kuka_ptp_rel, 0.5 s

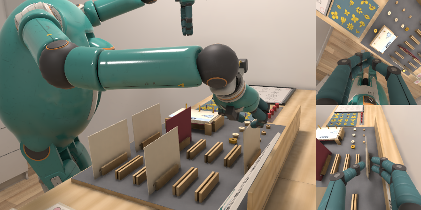R joints 37 72 -15 58 120 -76 11, 536 -485 151, 45 64 -63, 83 -55 4, 13, tips 0 -16 145, 12 15 146, -12 15 146. L joints 113 31 -66 74 -77 104 -21, 468 -18 336, 0 0 -100, -1 -100 0, 0, tips 0 5 145, 12 -3 146, -12 -3 146. Torso joints 479. Base. Camera 312 -1148 375, 3 96 -26, 100 -4 -5

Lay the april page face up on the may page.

R: PTP_REL {A1 -1.62, A2 -2.66, A3 -0.03, A4 -1.26, A5 -0.93, A6 1.56, A7 -2.72}
R: GRIP(13.6)
